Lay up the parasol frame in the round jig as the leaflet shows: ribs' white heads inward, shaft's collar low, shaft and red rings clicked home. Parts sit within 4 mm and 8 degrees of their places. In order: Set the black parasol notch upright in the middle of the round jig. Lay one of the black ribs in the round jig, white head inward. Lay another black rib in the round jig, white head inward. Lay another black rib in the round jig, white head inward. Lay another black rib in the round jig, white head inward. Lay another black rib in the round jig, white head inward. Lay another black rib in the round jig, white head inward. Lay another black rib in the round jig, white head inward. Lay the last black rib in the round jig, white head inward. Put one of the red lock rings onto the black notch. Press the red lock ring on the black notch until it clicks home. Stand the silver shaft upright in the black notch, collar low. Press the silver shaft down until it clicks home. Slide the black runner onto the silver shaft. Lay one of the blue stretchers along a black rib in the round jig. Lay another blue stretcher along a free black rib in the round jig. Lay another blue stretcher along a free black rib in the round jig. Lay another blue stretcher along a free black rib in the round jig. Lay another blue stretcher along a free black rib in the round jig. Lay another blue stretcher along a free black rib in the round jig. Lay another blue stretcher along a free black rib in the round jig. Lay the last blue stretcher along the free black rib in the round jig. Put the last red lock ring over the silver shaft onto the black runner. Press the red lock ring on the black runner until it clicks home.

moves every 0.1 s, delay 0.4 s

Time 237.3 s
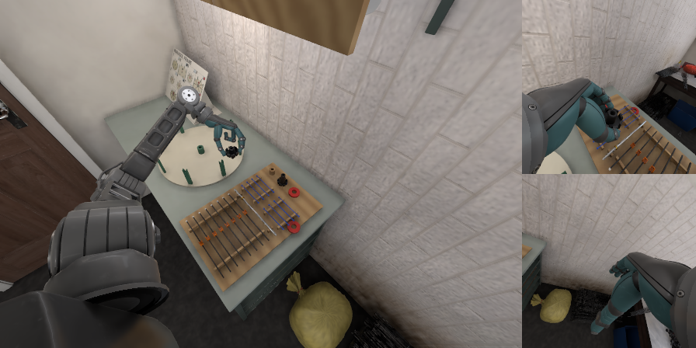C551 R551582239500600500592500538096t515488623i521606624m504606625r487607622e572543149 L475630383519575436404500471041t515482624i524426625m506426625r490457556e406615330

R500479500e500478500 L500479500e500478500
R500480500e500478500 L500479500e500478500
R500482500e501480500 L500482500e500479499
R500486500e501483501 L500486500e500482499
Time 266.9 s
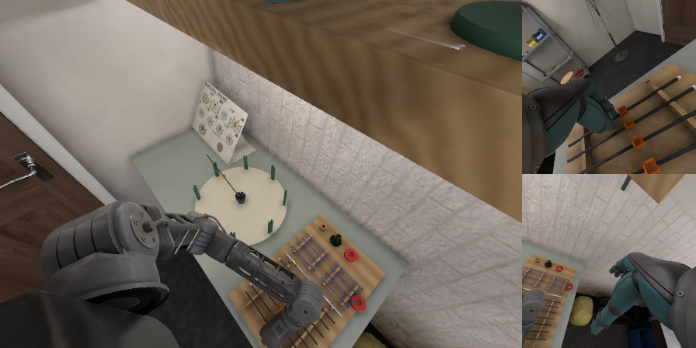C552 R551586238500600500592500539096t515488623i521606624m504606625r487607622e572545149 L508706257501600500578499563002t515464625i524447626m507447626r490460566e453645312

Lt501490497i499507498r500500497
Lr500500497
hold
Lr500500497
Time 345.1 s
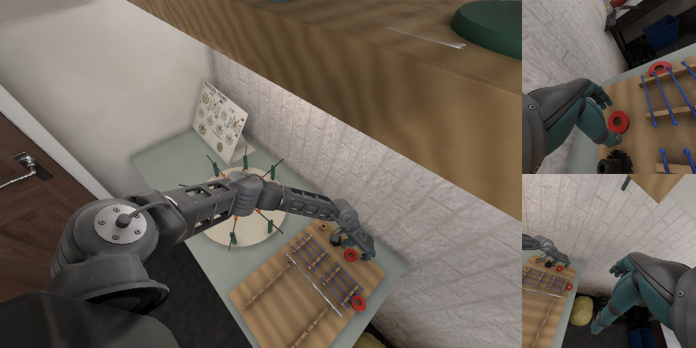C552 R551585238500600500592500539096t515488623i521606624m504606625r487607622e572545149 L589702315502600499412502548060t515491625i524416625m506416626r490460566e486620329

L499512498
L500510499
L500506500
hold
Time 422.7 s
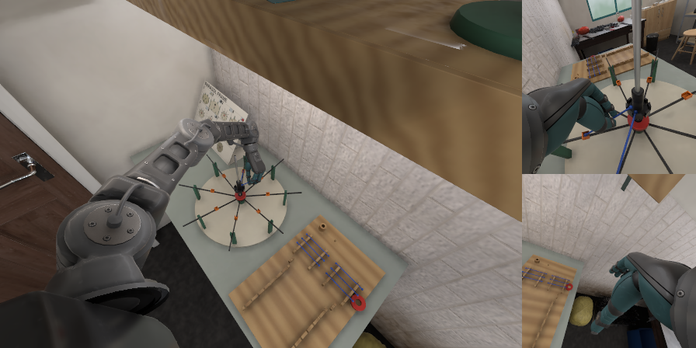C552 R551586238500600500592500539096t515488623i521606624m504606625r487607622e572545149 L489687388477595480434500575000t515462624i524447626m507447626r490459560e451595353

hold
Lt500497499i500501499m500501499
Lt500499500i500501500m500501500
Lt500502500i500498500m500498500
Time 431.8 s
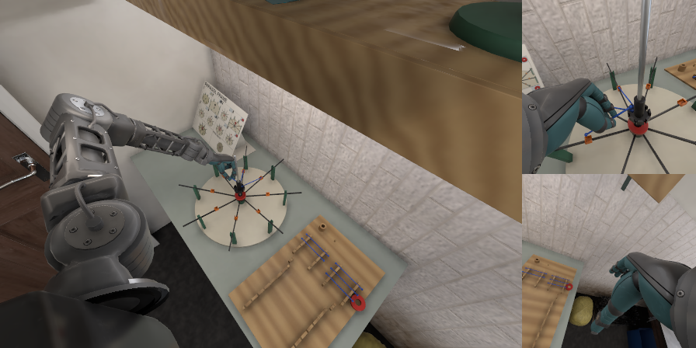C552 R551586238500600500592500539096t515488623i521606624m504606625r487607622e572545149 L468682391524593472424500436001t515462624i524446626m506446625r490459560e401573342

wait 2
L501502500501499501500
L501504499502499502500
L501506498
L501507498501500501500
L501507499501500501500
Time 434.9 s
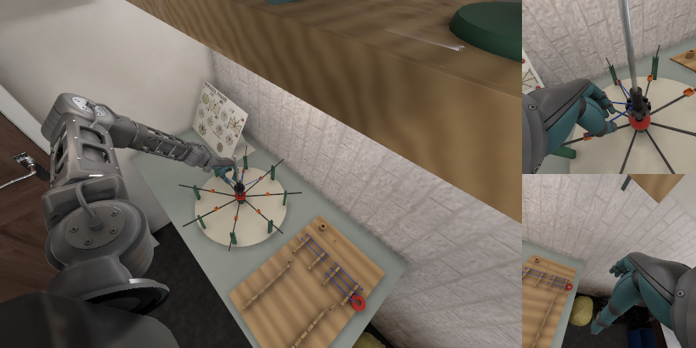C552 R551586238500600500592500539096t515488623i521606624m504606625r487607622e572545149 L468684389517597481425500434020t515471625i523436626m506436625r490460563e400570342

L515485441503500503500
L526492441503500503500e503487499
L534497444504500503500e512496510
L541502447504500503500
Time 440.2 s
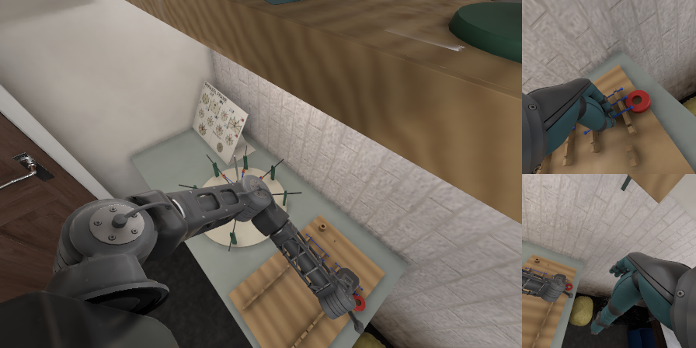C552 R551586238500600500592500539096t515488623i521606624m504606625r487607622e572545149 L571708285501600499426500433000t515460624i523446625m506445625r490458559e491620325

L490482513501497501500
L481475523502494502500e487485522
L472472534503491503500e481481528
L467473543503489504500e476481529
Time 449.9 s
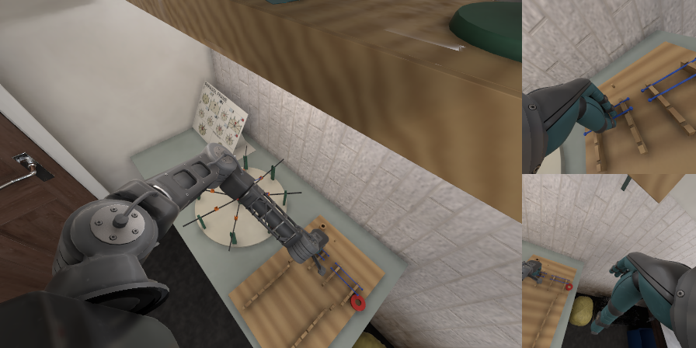C552 R551586238500600500592500539096t515488623i521606624m504606625r487607622e572545149 L552703319500600500426500433000t515463625i524448626m506447625r490459561e465608346

L456473530506500505500
L455476531506500506500
L453480532505501506500
L452483533505501506500
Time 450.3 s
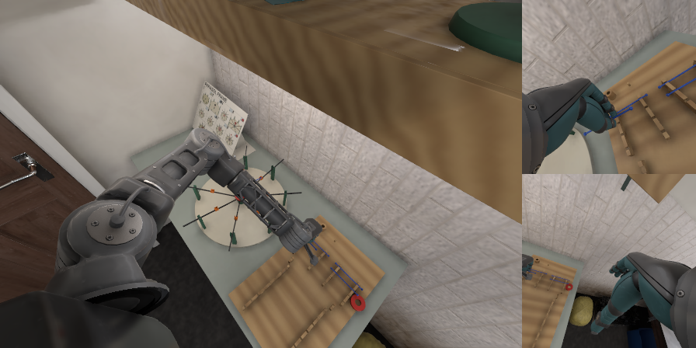C552 R551586238500600500592500539096t515488623i521606624m504606625r487607622e572545149 L540690327495600506425500434000t515463625i524448626m506447625r490459561e453598352

L451487534506501506500
L452492533506500506500
L452497533506500505500
L455504532506501505500
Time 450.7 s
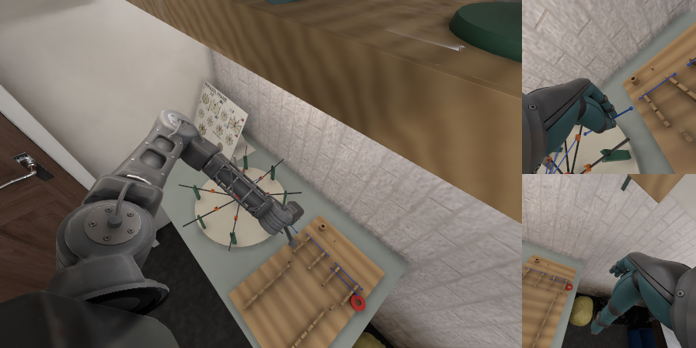C552 R551586238500600500592500539096t515488623i521606624m504606625r487607622e572545149 L522680340488598514424500435000t515463625i524448626m506447625r490459561e435586354

L459511529505501505500
L469515522504500504500
L480514513
L491510506
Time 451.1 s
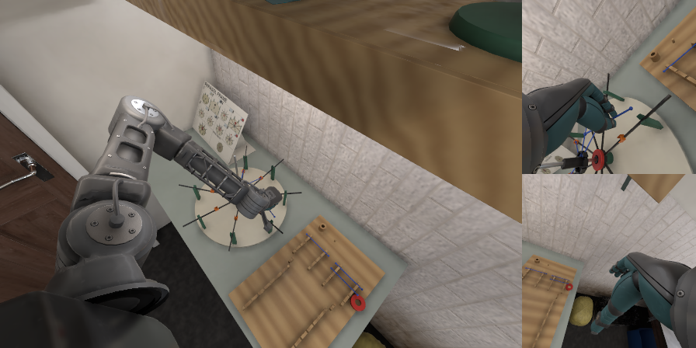C552 R551586238500600500592500539096t515488623i521606624m504606625r487607622e572545149 L502677354481596522424500435000t515463625i524448626m506447625r490459561e420577352

hold
hold
hold
L500500500
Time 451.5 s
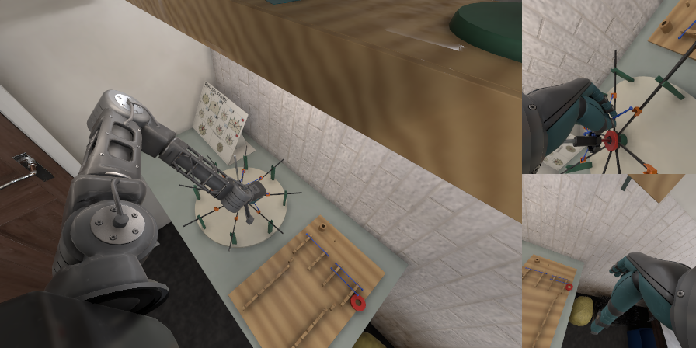C552 R551586238500600500592500539096t515488623i521606624m504606625r487607622e572545149 L491683362477594527424500435000t515463625i524448626m506447625r490459561e418576351

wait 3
L500501501501497499500
L501502502502494498500
L501503501
L500504501500497500500
L499506501500499500500
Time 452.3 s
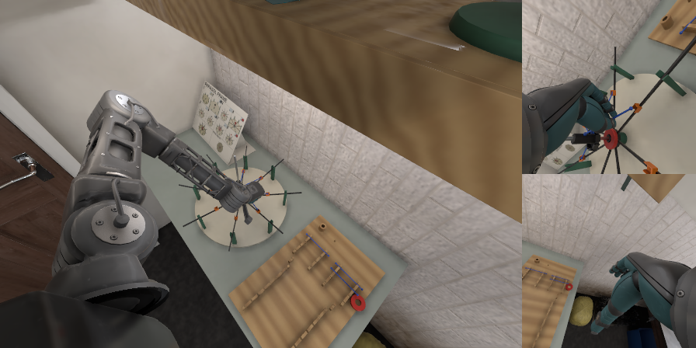C552 R551586238500600500592500539096t515488623i521606624m504606625r487607622e572545149 L491683363477594527424500435000t515463625i524448626m506447625r490459561e418576351

L499507501499500499500
L499507500
L499506500498500499500
L500505500497500498500
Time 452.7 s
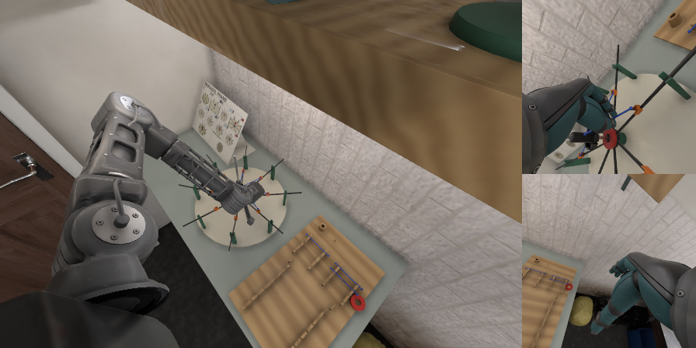C552 R551586238500600500592500539096t515488623i521606624m504606625r487607622e572545149 L491685363477594526428502431000t515463625i524448626m506447625r490459561e419578352

L500504500496500497500
L500503500497501497500
L500502500497501497500
hold
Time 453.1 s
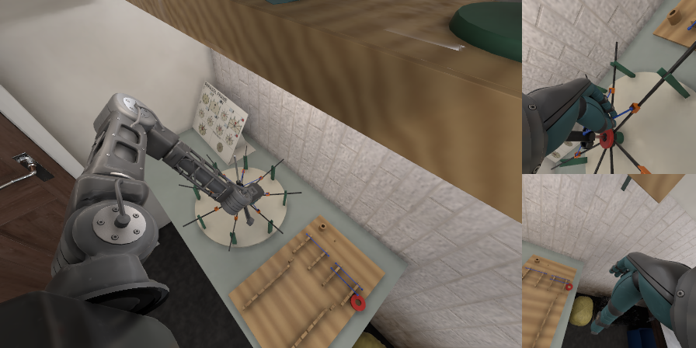C552 R551586238500600500592500539096t515488623i521606624m504606625r487607622e572545149 L491687363479594525428502431000t515463625i524448626m506447625r490459561e420578352

hold
hold
hold
hold
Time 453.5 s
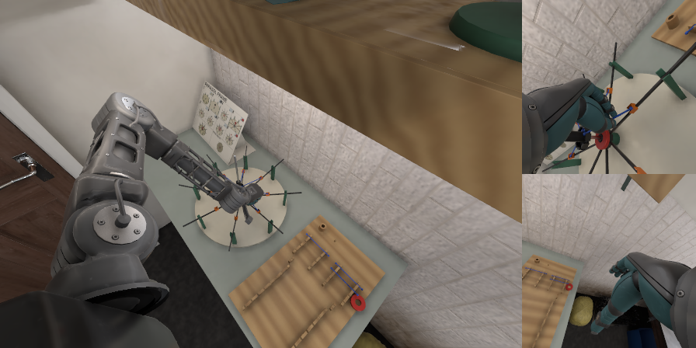C552 R551586238500600500592500539096t515488623i521606624m504606625r487607622e572545149 L491689363483596521427502431000t515463625i524448626m506447625r490459561e419577351

Lt500497499i500501499m500501499
L501501500t499500500i500501500m500501500
Lt500502500i500498500m500498500
Lt500504500i500496500m500496500
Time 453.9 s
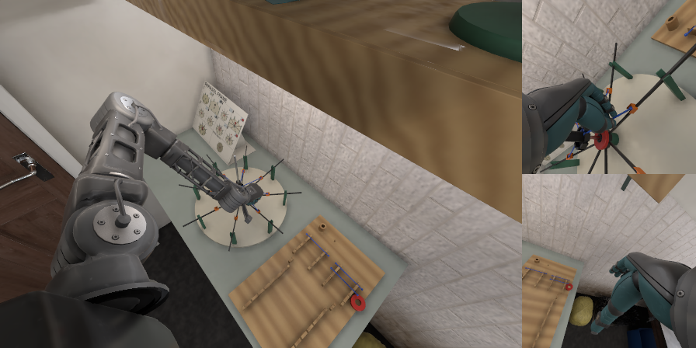C552 R551586238500600500592500539096t515488623i521606624m504606625r487607622e572545149 L491689363483596520427502431000t515463625i524448626m506447625r490459561e419577351

Lt500510500i501486500m500488500r500500501
Lt500508500i500488500r500501503
Lt500504500m500493500r500501504
Li499498500r500501504
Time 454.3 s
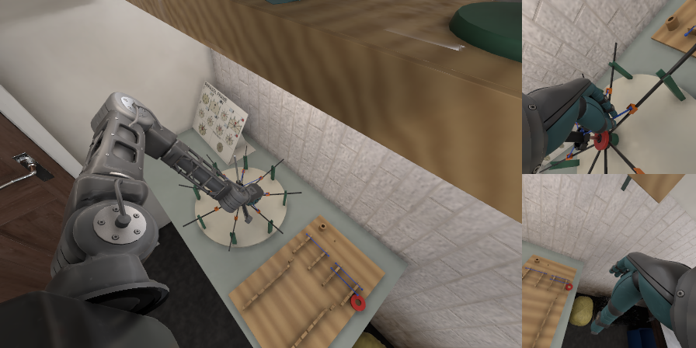C552 R551586238500600500592500539096t515488623i521606624m504606625r487607622e572545149 L491689363483596520427502431003t514464625i524447626m506446625r490459561e419577351

hold
hold
hold
hold
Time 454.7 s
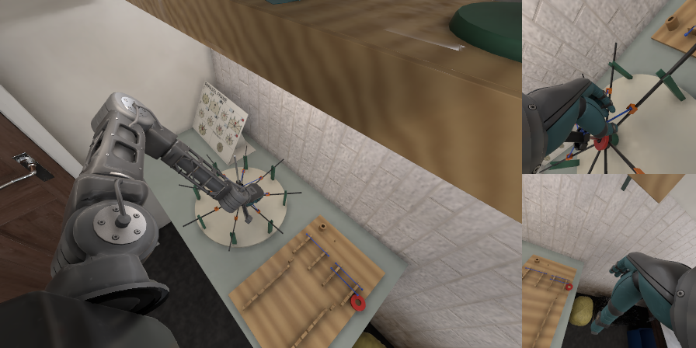C552 R551586238500600500592500539096t515488623i521606624m504606625r487607622e572545149 L491689363483596520427502431022t514472625i524435626m506435625r490460564e419577351

L500498500
L500494500
L504486497
L510478493
L521475484499500499500
L533477475497500498500
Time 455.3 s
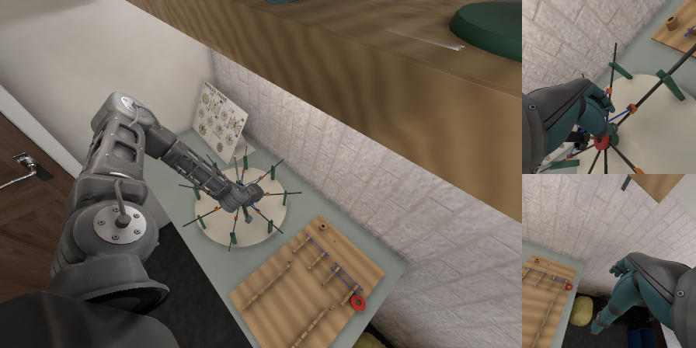C552 R551586238500600500592500539096t515488623i521606624m504606625r487607622e572545149 L491688363483596520427502431021t515471625i524435626m506435625r490460566e418577351

L544484467496501497500
L550491464496501497500
L551497462497501497500e542523509
L551501462497500497500e547524507
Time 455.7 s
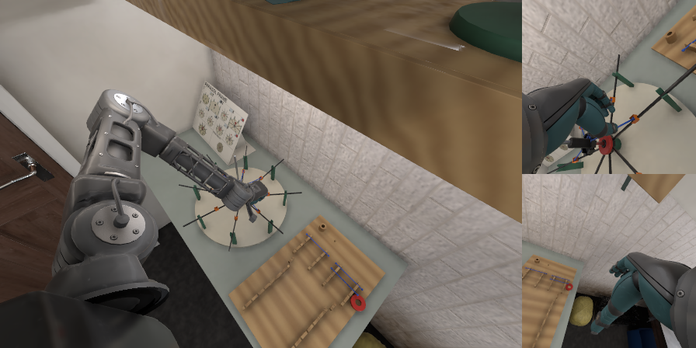C552 R551586238500600500592500539096t515488623i521606624m504606625r487607622e572545149 L499679357484597519427502431021t515471625i524435626m506435625r490460566e419576351

L552504462497500497500
L551508462496500497500
L551510462497501497500
L550511462497501497500
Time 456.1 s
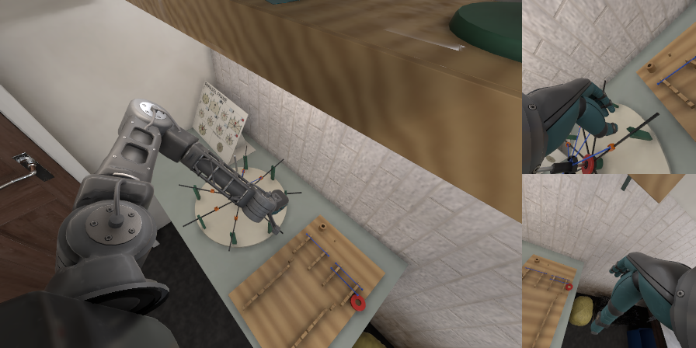C552 R551586238500600499592500539096t515488623i521606624m504606625r487607622e572545149 L519677342488598515427501432021t515471625i524435626m506435625r490460566e434585354

L550513462497500497500e552524487
L550514463496500497500e551521484
L550516463497501497500e549521480
L549518464497501497500e546523475
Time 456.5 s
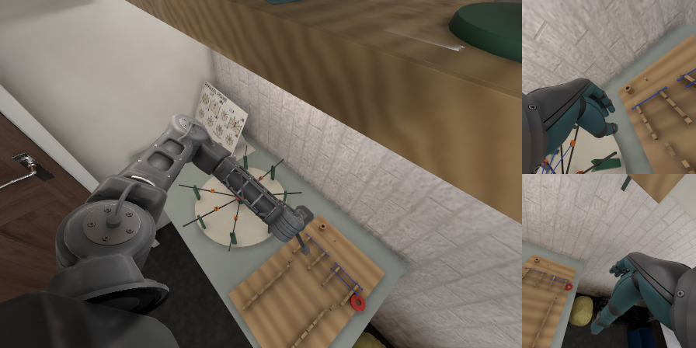C552 R551586238500600499592500539096t515488623i521606624m504606625r487607622e572545149 L539681326492599510426501432021t515471625i524435626m506435625r490460566e454596353

L548521464497500496500e544523471
L548524465496500496500e541522468
L544526467497501497500e537521466
L538527471498501498500e532519465
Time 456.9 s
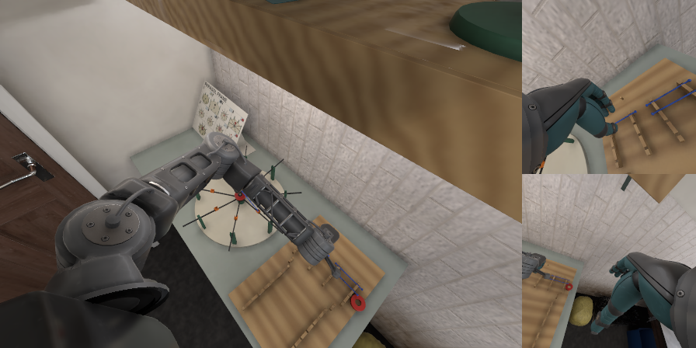C552 R551586238500600499592500539096t515488623i521606624m504606625r487607622e572545149 L559687311495600505426500433021t515471625i524435626m506435625r490460566e475605344

L529524478499500498500e524515470
L518518487499500498500
L509511494
hold
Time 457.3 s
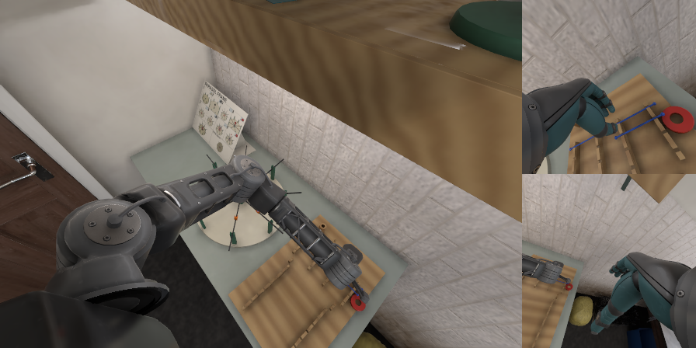C552 R551586238500600499592500539096t515488623i521606624m504606625r487607622e572545149 L577697297499600500426499433021t515471625i524435626m506435625r490460566e490613331

hold
hold
hold
hold
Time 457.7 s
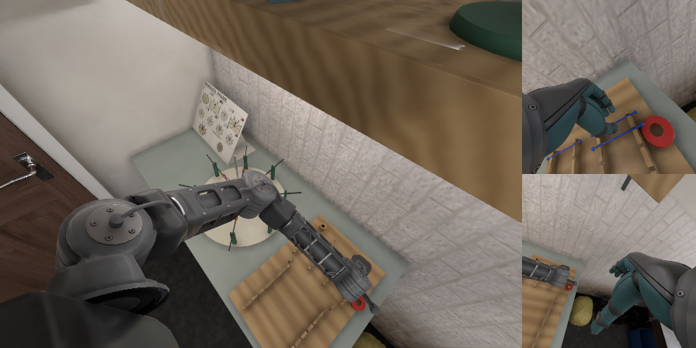C552 R551586238500600500592500539096t515488623i521606624m504606625r487607622e572545149 L582703294500600500426500433021t515471625i524435626m506435625r490460566e494616325

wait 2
L499506500t500493500i500506500m500505500
L499511499
L499513499i500506500m500505500
L500510500t500494500i500506500m500505500
Lt500495500i500506500m500505500
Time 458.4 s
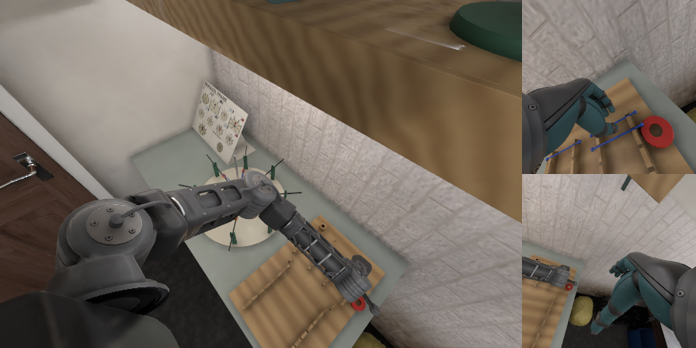C552 R551586238500600500592500539096t515488623i521606624m504606625r487607622e572545149 L582703294501600499426500433019t515470625i524436626m506436625r490460566e494617325

L500502500t500495500i500507500m500505500
Lt500494500m500505500
Lt500497499i500503499m500503500
L500501500t501493497i499504498m500502498r500500499
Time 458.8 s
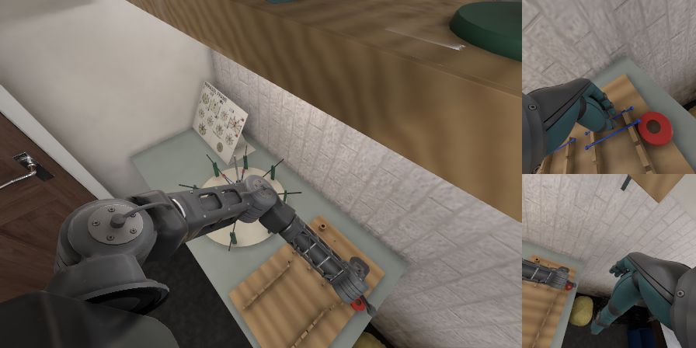C552 R551586238500600500592500539096t515488623i521606624m504606625r487607622e572545149 L582707294500600500426500433004t515462625i524444626m506443625r490460566e494619323

Lt501493497r500500498
Lr500500497
Lr500500497
hold
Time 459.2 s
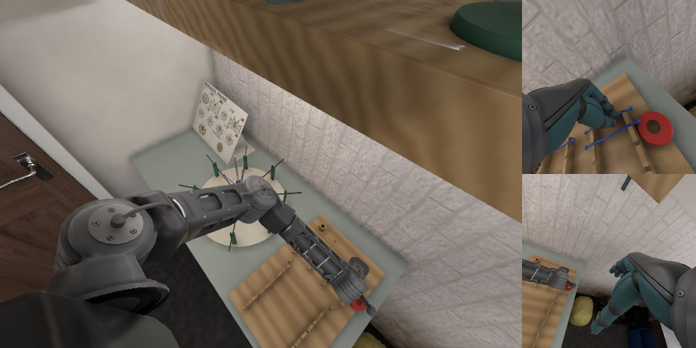C552 R551586238500600500592500539096t515488623i521606624m504606625r487607622e572545149 L582707293501600499426500433000t514462625i524447626m507446626r490460566e494619323

hold
L500496500500501501500r500499499
L499491500
L497488503
L491487506500502500500
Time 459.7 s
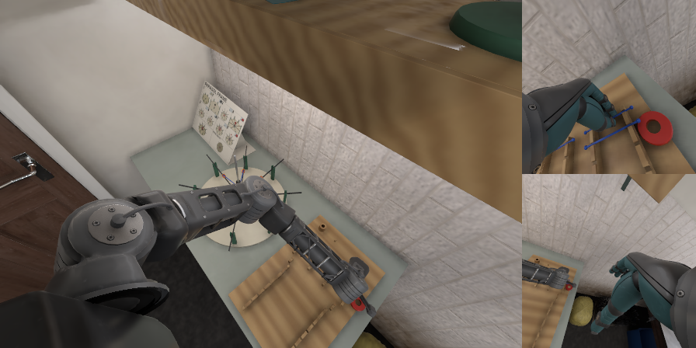C552 R551586238500600500592500539096t515488623i521606624m504606625r487607622e572545149 L581707293500600499426500433000t515461625i524447626m507445625r490460562e494619323

L478482513502505501500e483485526
L466476520503508503500
L456474527504511504500
L450475530504512504500
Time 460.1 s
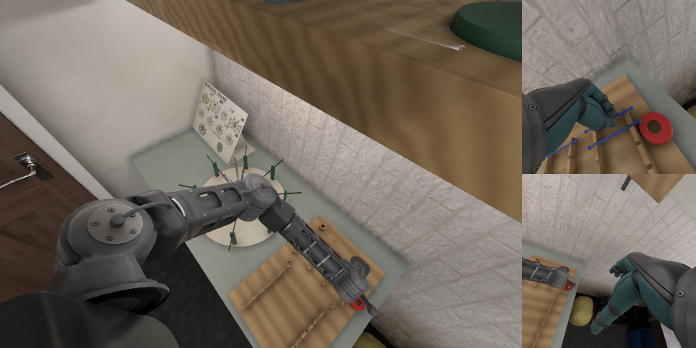C552 R551586238500600500592500539096t515488623i521606624m504606625r487607622e572545149 L581704294500600499425499434000t515461625i524447626m507445625r490459561e492617326

L447476531504512503500e452471537
L447476531504512503500
L447478531505512503500
L446479531505512503500
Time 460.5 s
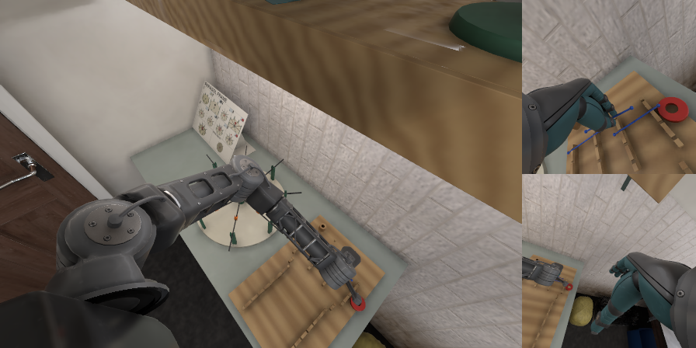C552 R551586238500600500592500539096t515488623i521606624m504606625r487607622e572545149 L567695303497600504417500444000t515461625i524447626m507445625r490459561e479608341

L445481531505512503500
L445481532505512502500
L445483532505512502500
L444485532505512502500
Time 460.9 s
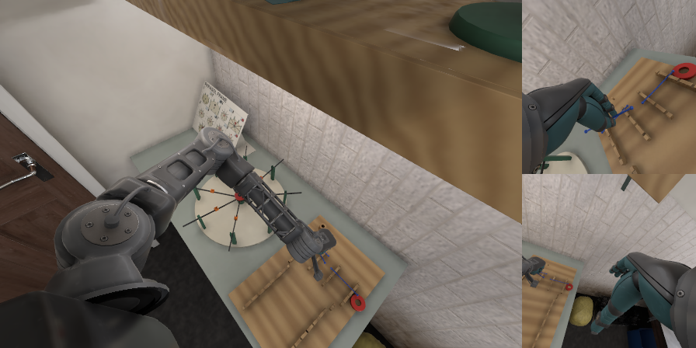C552 R551586238500600500592500539096t515488623i521606624m504606625r487607622e572545149 L545685316495599512409501458000t515461625i524447626m507445625r490459561e457596352

L444487533505511502500
L443489533505511501500
L443492533505512501500
L443497533505512501500e448468474
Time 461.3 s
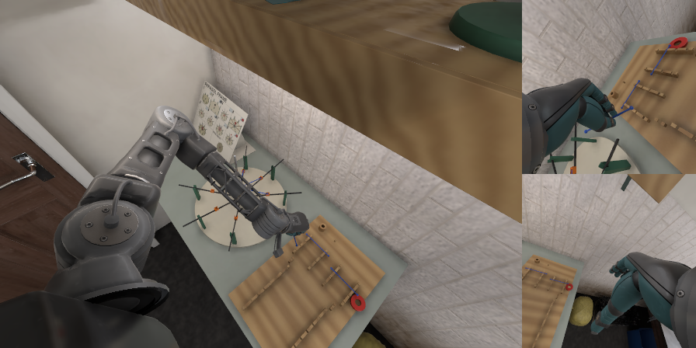C552 R551586238500600500592500539096t515488623i521606624m504606625r487607622e572545149 L523677329495598520403501475000t515461625i524447626m507445625r490459561e430583354

L444503533505512501500
L446510531505512500500
L453518527504510500500
L463522522503507500500
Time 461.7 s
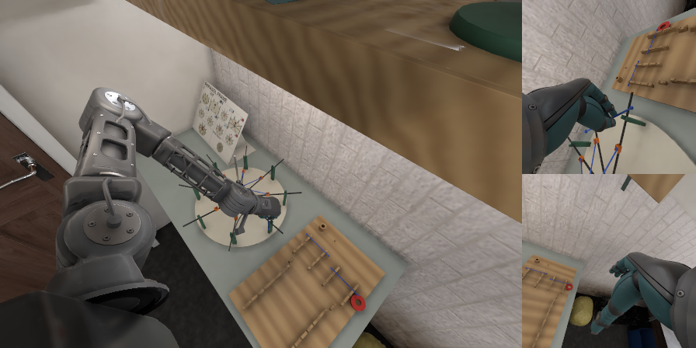C552 R551586238500600500592500539096t515488623i521606624m504606625r487607622e572545149 L501673342498596528400501491000t515461625i524447626m507445625r490459561e407568346

L477521514502504500500t502494499m499502500r500500499
L487515507
L495508503
hold
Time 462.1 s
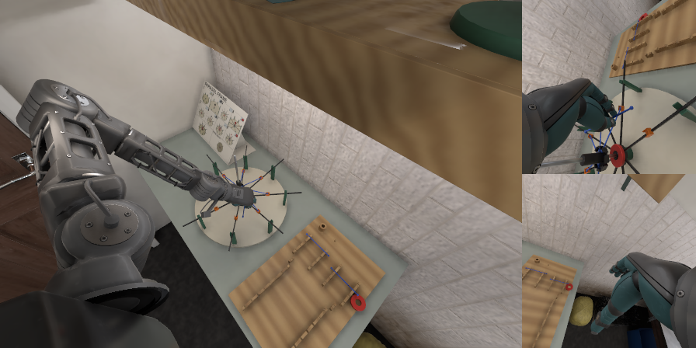C552 R551586238500600500592500539096t515488623i521606624m504606625r487607622e572545149 L482678355503594535400501506000t515461625i524447626m507445625r490459561e395565338

hold
hold
hold
hold
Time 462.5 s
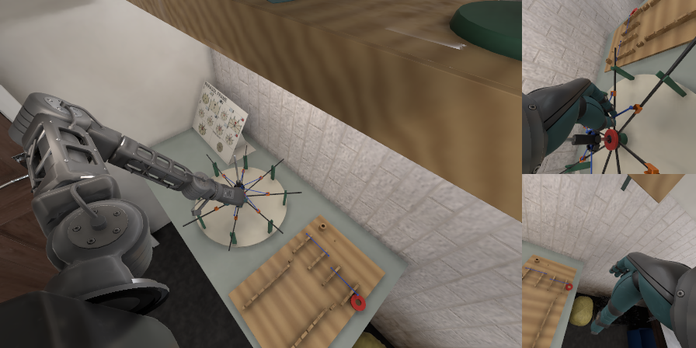C552 R551586238500600500592500539096t515488623i521606624m504606625r487607622e572545149 L477683358504593536400501508000t515461625i524447626m506444626r490459560e393569336

hold
L500500500501499500500
L500500500502497499500
L500501500503495498500
L500501500504493497500
L500501500504494498500
L500501500503496498500
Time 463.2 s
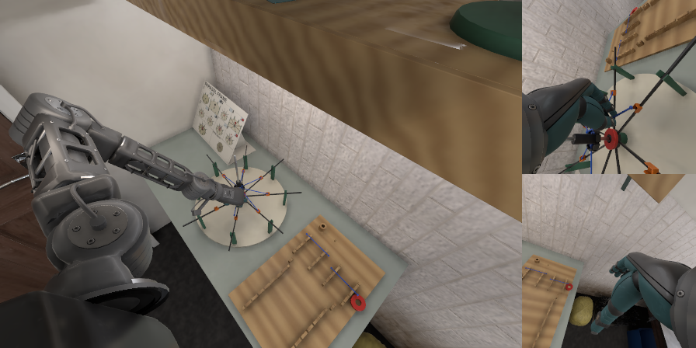C552 R551586238500600500592500539096t515488623i521606624m504606625r487607622e572545149 L477683358504593537400501508000t515461625i524447626m506444626r490459560e393569336

L500502501
L500504501
L500506501500499500500
L500506501499499500500
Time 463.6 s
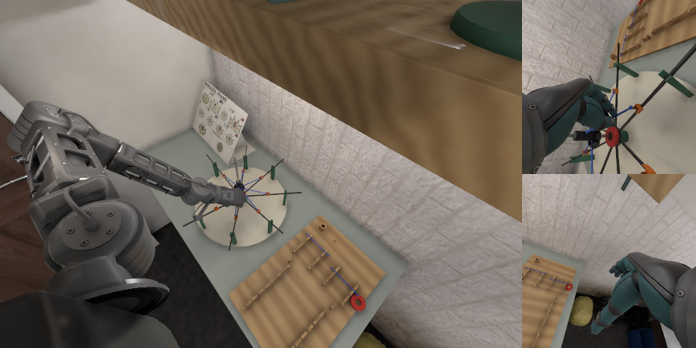C552 R551586238500600499592500539096t515488623i521606624m504606625r487607622e572545149 L477683359503591542400504500000t515461625i524447626m506444626r490459560e391572334

L500506501498500500500e506499506
L500506501497500501500
L501505500496501501500
L500505500495501500500
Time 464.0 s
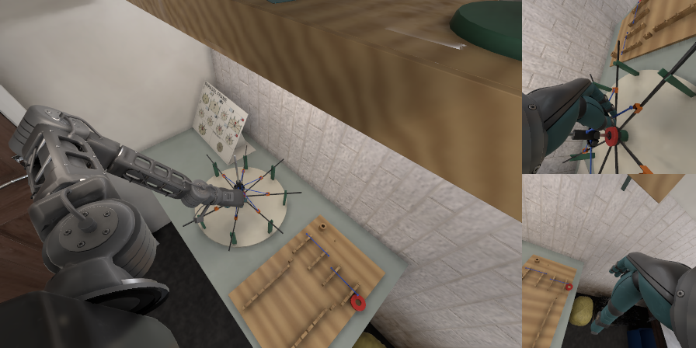C552 R551586238500600500592500539096t515488623i521606624m504606625r487607622e572545149 L477685359504591542400505498000t515461625i524447626m506444626r490459560e391574334

L500504499496501500500
L500502500497500500500
hold
L500500500499500500500t500494498m500503498
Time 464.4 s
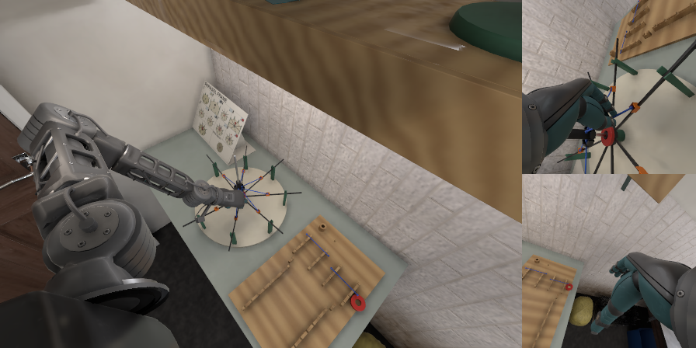C552 R551586238500600500592500539096t515488623i521606624m504606625r487607622e572545149 L477687359503593538400504498000t515461625i524447626m506444626r490459560e393574336

hold
L500500500
hold
Lt501497499i499502500m500501500
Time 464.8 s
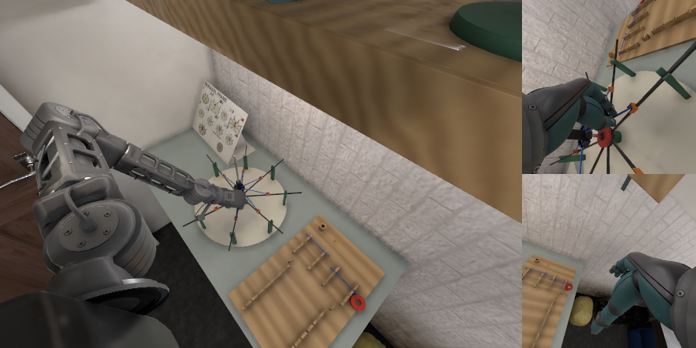C552 R551586238500600500592500539096t515488623i521606624m504606625r487607622e572545149 L477688359503594534400504499000t515461625i524447626m506444626r490459560e394574337

L500501500t501500500i500501500m500500501
Lt500502500i500498500m500498500
Lt500504500i500496499m500496499
L500498500t500510499i500487499m500490499r500500501
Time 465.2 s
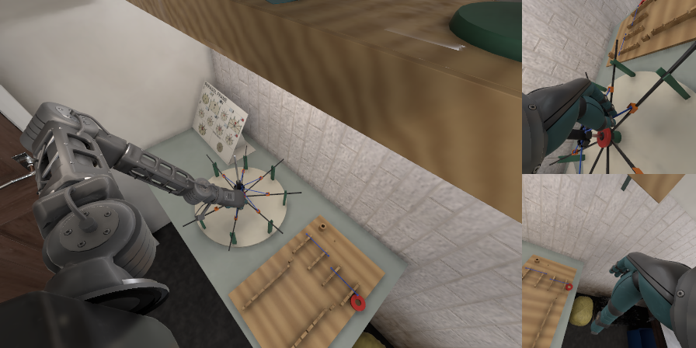C552 R551586238500600500592500539096t515488623i521606624m504606625r487607622e572545149 L477688359503594534400504499000t514461625i524447626m506445625r490459560e394574337

L500494500t500510499r500501503
L504488498500499500500t500507500i500492500m500495501r500501504
L511482496499497500500t500502500i500498500r500500504
L524480491497494500500
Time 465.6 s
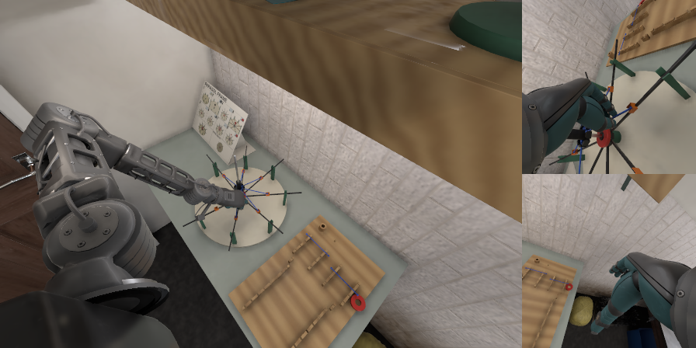C552 R551586238500600500592500539096t515488623i521606624m504606625r487607622e572545149 L477688359503594534400504499006t514464625i524444626m506442625r490459560e394574337

L538482486495490500500r500500502
L548487481494488500500
L554491478493487500500
L555495477493486499500
